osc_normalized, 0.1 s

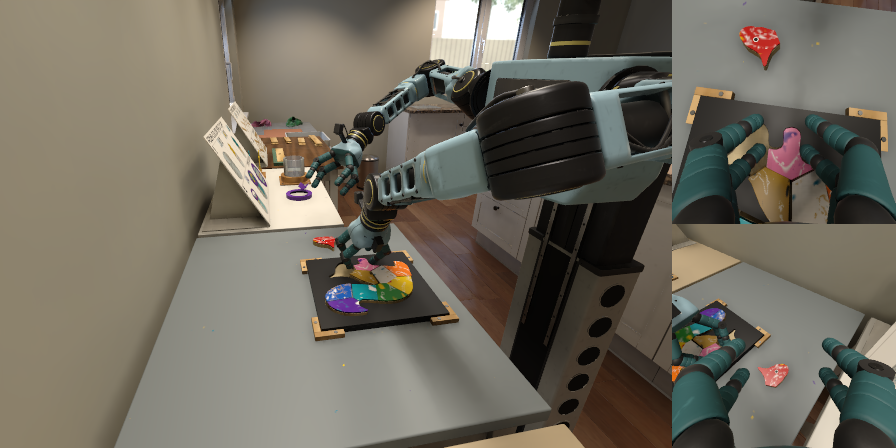R 446 -247 160, 63 53 -57, 64 -77 0, 79, tips 19 -48 131, 19 48 131, -19 48 131, -19 -48 131. L 400 -73 38, 7 -51 -86, -99 -14 0, 42, tips 19 29 131, 19 -29 131, -19 -28 131, -19 26 130. Base. Camera 579 593 422, -17 -90 -41, -98 18 1

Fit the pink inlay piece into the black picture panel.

[0.000, 0.000, 0.000, 0.000, 0.000, 0.000, -0.42, 0.000, 0.000, 0.000, 0.000, 0.000, 0.000, 0.000, 0.000, 0.000, 0.000, 0.000, 0.000, 0.000, 0.000, 0.000, 0.000, 0.000, 0.000, 0.23, 0.000, 0.000, 0.000, 0.000, 0.000, 0.000, 0.000, 0.000, 0.000, 0.000, 0.021, 0.002, 0.000, 0.000, 0.000]
